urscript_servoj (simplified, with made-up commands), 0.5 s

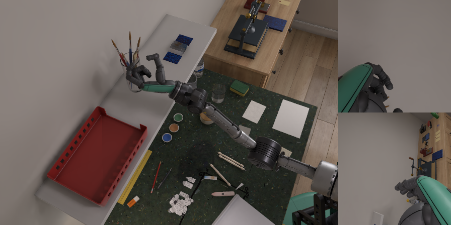R joints 92 62 -21 122 -95 81 -38, 361 -164 827, 45 89 7, 84 -40 -37, 96, tips 15 -12 123, 21 106 124, 4 106 125, -13 107 122, -28 104 102. L joints 70 36 25 64 -16 -21 118, 523 736 809, 78 17 60, 15 -99 9, 22, tips 17 -21 106, 17 -73 108, 6 -44 74, -10 -40 66, -22 -40 59. Torso joints 370. Camera -86 799 1464, 52 -11 -85, -31 -95 -6
right: servoj([1.6139, 1.0876, -0.3669, 2.1297, -1.6527, 1.4054, -0.6566])
right: rq_move(0)
right: set_thumb([0.015, -0.012, 0.123])
right: set_index([0.021, 0.106, 0.124])
right: set_middle([0.004, 0.106, 0.125])
right: set_ring([-0.013, 0.107, 0.122])
right: set_little([-0.028, 0.104, 0.102])
left: servoj([1.2261, 0.6307, 0.4353, 1.1214, -0.2811, -0.3642, 2.0587])
left: rq_move(197)
left: set_thumb([0.017, -0.021, 0.106])
left: set_index([0.017, -0.073, 0.108])
left: set_middle([0.006, -0.044, 0.074])
left: set_ring([-0.010, -0.040, 0.066])
left: set_little([-0.022, -0.040, 0.059])
set_torso([0.370])

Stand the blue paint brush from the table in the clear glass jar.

right: servoj([1.6137, 1.0869, -0.3676, 2.1301, -1.6538, 1.4048, -0.6557])
left: servoj([0.9854, 0.6404, 0.5098, 1.4782, -0.1627, -0.5530, 2.0521])
left: rq_move(196)
left: set_index([0.017, -0.072, 0.108])
left: set_middle([0.006, -0.043, 0.074])
left: set_little([-0.021, -0.039, 0.059])
